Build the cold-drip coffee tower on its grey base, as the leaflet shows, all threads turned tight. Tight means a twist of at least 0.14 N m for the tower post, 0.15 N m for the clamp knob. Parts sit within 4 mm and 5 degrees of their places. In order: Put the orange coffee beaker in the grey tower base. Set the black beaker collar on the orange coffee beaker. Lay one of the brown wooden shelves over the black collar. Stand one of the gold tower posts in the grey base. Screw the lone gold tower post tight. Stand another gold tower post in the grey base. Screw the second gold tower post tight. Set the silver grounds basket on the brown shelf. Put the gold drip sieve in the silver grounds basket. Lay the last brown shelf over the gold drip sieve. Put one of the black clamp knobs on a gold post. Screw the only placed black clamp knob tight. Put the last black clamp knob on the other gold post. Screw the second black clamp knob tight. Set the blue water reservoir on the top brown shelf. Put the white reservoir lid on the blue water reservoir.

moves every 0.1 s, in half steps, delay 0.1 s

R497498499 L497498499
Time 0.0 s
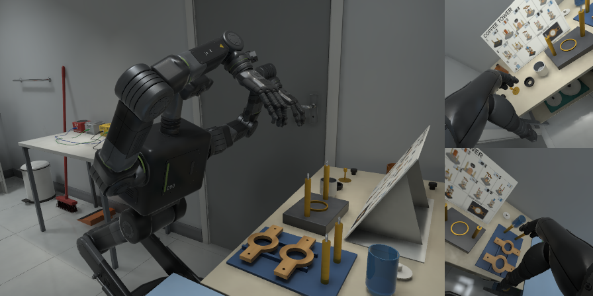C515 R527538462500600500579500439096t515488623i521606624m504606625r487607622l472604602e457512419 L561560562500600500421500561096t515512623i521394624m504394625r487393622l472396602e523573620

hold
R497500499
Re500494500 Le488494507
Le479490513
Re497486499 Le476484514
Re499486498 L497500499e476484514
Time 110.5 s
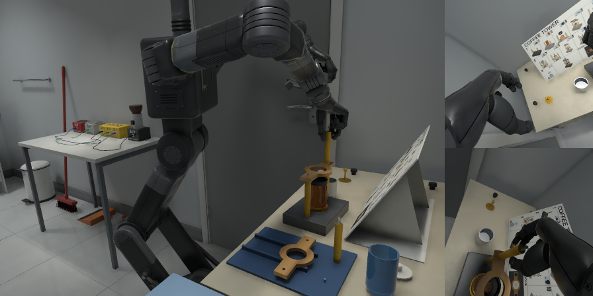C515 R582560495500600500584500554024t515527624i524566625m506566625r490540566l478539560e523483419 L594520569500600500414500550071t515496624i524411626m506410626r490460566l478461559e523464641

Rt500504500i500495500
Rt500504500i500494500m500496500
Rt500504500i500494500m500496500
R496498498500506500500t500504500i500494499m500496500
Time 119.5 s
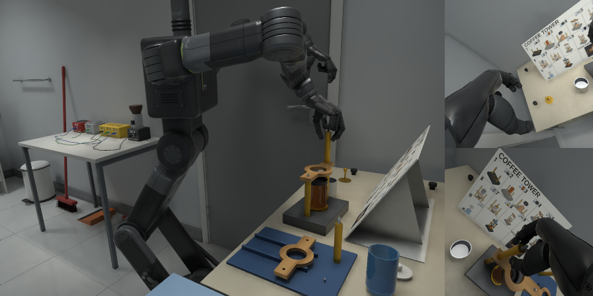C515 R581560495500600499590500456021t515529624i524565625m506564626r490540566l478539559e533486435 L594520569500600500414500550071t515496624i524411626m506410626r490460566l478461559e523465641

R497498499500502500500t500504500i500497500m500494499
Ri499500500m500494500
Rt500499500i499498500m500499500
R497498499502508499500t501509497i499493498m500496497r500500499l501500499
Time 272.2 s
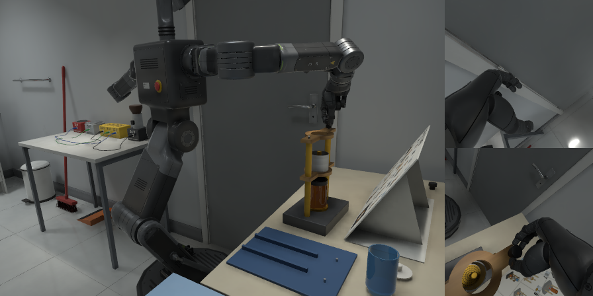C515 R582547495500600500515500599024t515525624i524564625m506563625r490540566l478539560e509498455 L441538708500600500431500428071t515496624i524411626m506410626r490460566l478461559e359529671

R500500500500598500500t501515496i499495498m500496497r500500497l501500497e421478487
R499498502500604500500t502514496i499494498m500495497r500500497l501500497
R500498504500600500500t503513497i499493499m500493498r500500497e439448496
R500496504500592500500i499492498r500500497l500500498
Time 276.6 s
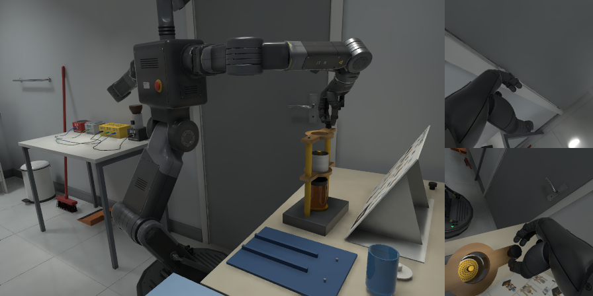C515 R582547496500600501489499599035t515522624i524571625m506572625r490540566l479539559e514496457 L441538708500600500431500428071t515496624i524411626m506410626r490460566l478461559e359529671

hold
R499500502500500500500
hold
Rt500503500i500497500m500497500
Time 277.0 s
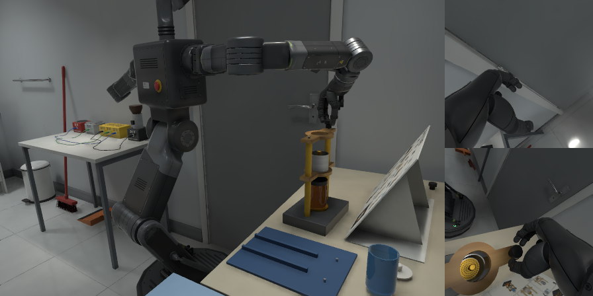C515 R582547495500600500486500599035t515522624i524571625m506572625r490540566l479539559e515495457 L440538708500600500431500428071t515496624i524411626m506410626r490460566l478461559e359529670

Rt500504500i500496500m500495500
Rt500504500i500496500m500495500
Rt500504500i500496500m500495500
Ri500496500m500495500
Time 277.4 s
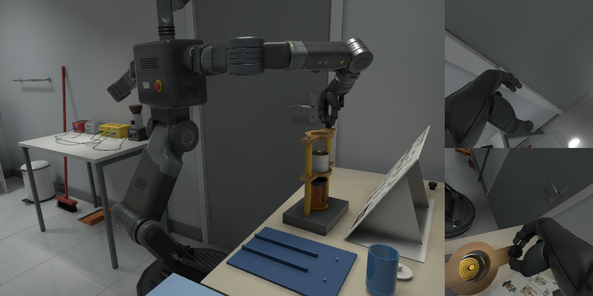C515 R582547495500600500486500599026t515526624i524567625m506567625r490540566l479539559e515496457 L441538708500600500431500428071t515496624i524411626m506410626r490460566l478461559e359529670

R501498503500502500500t500498500i500495500m500495500
R501498503500508500500t500498500i500495500m500499500
R501498503498526499500t501506499i500499499m500499499
R500500500498550499500t501512498i499497499m500496498r500500498l500501498e454504485
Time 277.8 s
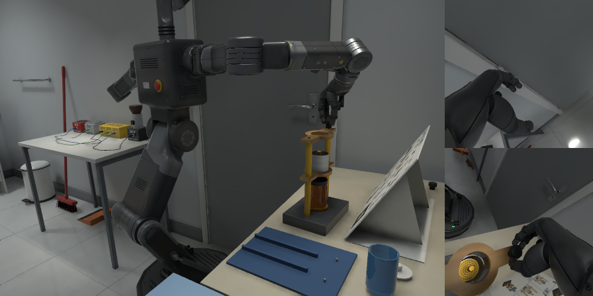C515 R582547496500600500489500599024t515525624i524563626m506564626r490540566l479539559e515495457 L441538708500600500431500428071t515496624i524411626m506410626r490460566l478461559e359529670

R500500500500580500500t501512497i499496498m500495498r500500497l501500497
R499498502500600500500r500500497l501501497
R501498503500610500500t502511497i499493498m500494498r500500497l501501498
R501498503500612500500t502512497m500493497r500500497l500501498
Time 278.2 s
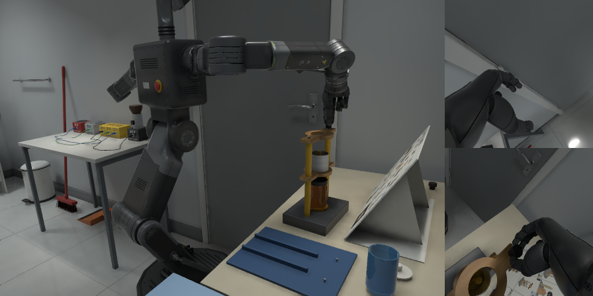C515 R582547495500600499541501591021t514528624i524564625m506564625r490540563l479539556e504495454 L440538708500600500431500428071t515496624i524411626m506410626r490460566l478461559e359529670

R501498503501600498500t503514497i498492498m500492497r500500497l500500498
R501498503499586497500t503515496r500500497l500500498e465428507
R501498503499578497500r500501497l500501498
R500498504500574500500m499492497l500501498e494448510
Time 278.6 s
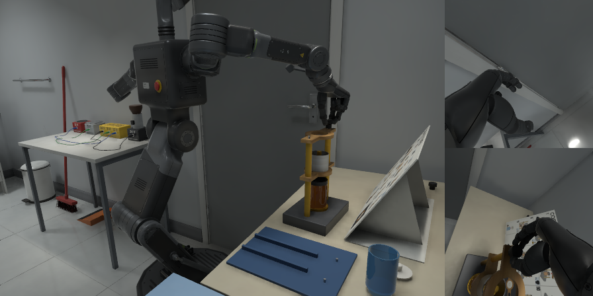C515 R582547495500600499587500550020t514528624i524563625m507563625r490540559l479540553e493483454 L440538708500600500431500428071t515496624i524411626m506410626r490460566l478461559e359529671

R500498504500574500500e502474505
R500498504500576500500r500501498l500501499
R501498503500584500500
R501498503500592500500e543522501
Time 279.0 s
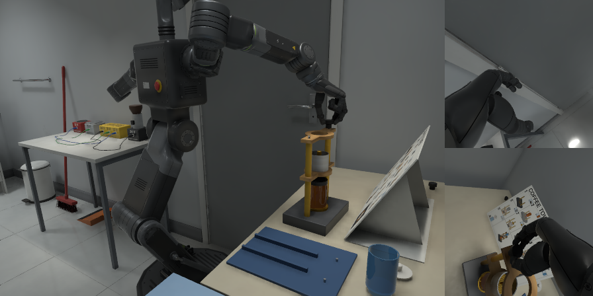C515 R582547495500600500600500503020t514529624i523564625m506563625r490541557l478541551e493476455 L441538708500600500431500428071t515496624i524411626m506410626r490460566l478461559e359529671

R501498503500602500500r499502499
R503498503498610499500
R503498503498616499500
R503498503500616500500
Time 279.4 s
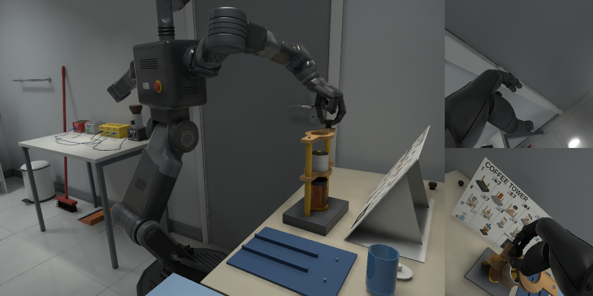C515 R582547495500600500580500440020t514528624i523564625m506563625r490543556l478542551e504480456 L440538708500600500431500428071t515496624i524411626m506410626r490460566l478461559e359529671

R501498503499616502500
R501498503499616502500
R500498504498590504500
R500498504499550502500
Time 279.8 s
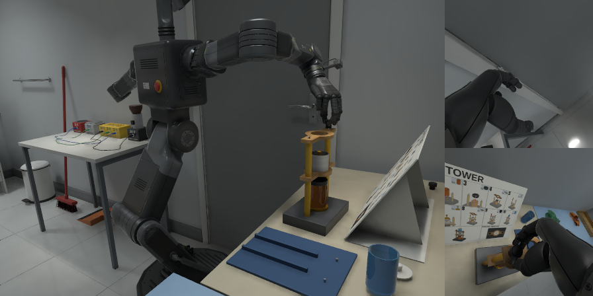C515 R582547495501600500518500402020t514528624i523563625m506563625r490543556l478542551e523486462 L441538708500600500431500428071t515496624i524411626m506410626r490460566l478461559e359529671

R500498504499516502500
hold
hold
hold
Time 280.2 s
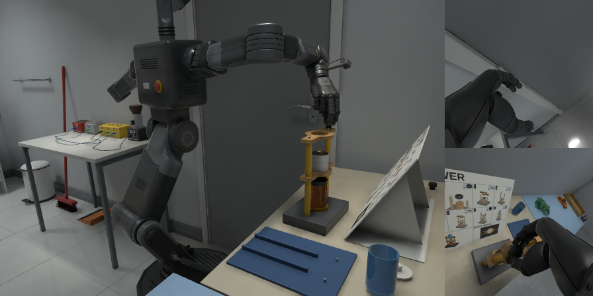C515 R582547495501600500505500400020t514528624i523564625m506563625r490543556l478542551e528489464 L440538708500600500431500428071t515496624i524411626m506410626r490460566l478461559e359530671

Rt503514496
R501498503499498502500t502507499i500496499m500496499
R501498503500494500500t500499500i500501500m500500501
R501498503500482500500m500501500e488504493
R501498503500466500500t500499500i500502500m500502500
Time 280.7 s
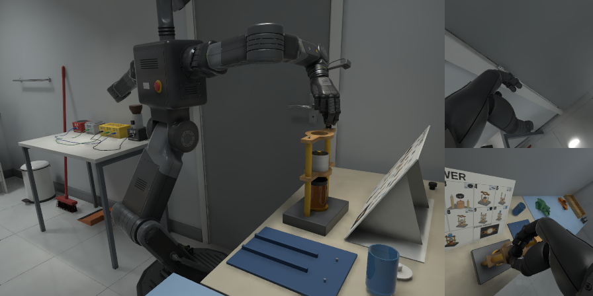C515 R582547495500600500508500400023t514527624i524565625m506564626r490543556l478542551e528489464 L441538708500600500431500428071t515496624i524411626m506410626r490460566l478461559e359529671

R503500503500434500500t500498500i500502500m500502499
R502500501500404500500t500497500i500503500m500503499
R499498502499386502500t500496500i500505500m500506500r500499502l500500502
R497496501500382500500t501497500r500498506l501498505
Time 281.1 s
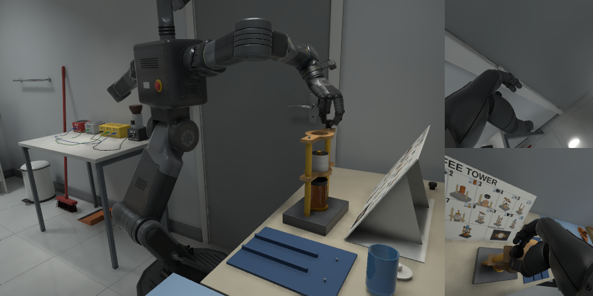C515 R582547495500600500552500415028t514525624i524568626m506568625r490543556l478542551e520486460 L441538708500600500431500428071t515496624i524411626m506410626r490460566l478461559e359529670

R499498502500382500500r500499504l500499503
R502498501500384500500r501497504l501498505e398472486
R502500501500394500500m501500500r501498504
R502498501503406499500e445466503
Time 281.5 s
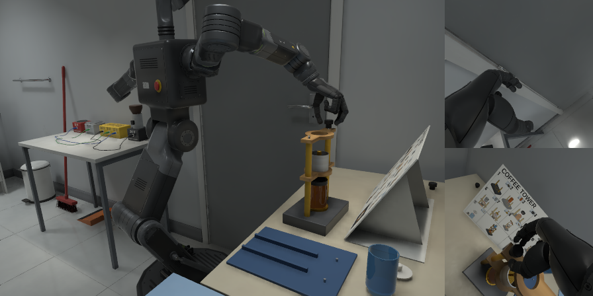C515 R582547496499600499597501474034t515523624i524571625m506572625r490540562l479539557e500479455 L440538708500600500431500428071t515496624i524411626m506410626r490460566l478461559e359529670

R502498501503418499500r500500502l500500502
R503498499503424499500r499501501
R504498500501430498500r499501501e488522493
R503498499501432498500r500501501e489564485
